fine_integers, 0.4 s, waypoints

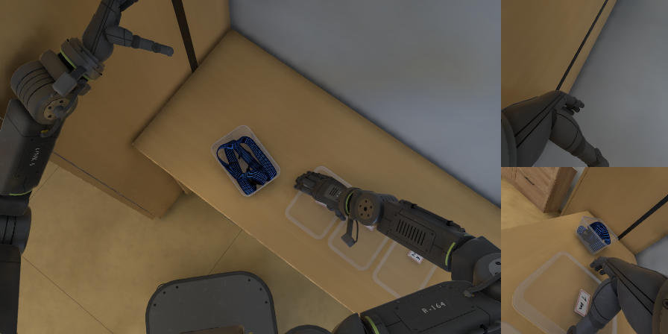R 348 -345 8, -1 3 -100, 71 71 1, 81, tips 13 -28 92, 18 106 93, 4 108 93, -10 107 91, -24 101 75. L 569 -83 504, -1 -99 -13, -90 6 -43, 81, tips 13 10 103, 18 -89 104, 3 -89 105, -11 -90 102, -24 -88 86. Camera 197 -155 1033, 25 -4 -97, -14 -99 0
34754,-34540,791,-11958,-28838,-305,8060,1272,-2781,9237,1756,10557,9296,361,10788,9328,-1026,10722,9118,-2446,10051,7533,56942,-8274,50421,10224,-16498,14460,8060,1263,1028,10332,1775,-8898,10428,333,-8947,10526,-1057,-9014,10208,-2363,-8786,8575

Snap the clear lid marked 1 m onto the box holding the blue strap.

35528,-33801,426,-11973,-28856,-296,8060,1288,-2763,9288,1754,10608,9336,328,10580,9401,-1048,10680,9158,-2502,10222,7280,56897,-8258,50437,10211,-16499,14478,8060,1263,1028,10332,1775,-8898,10428,333,-8947,10526,-1057,-9014,10208,-2363,-8786,8575
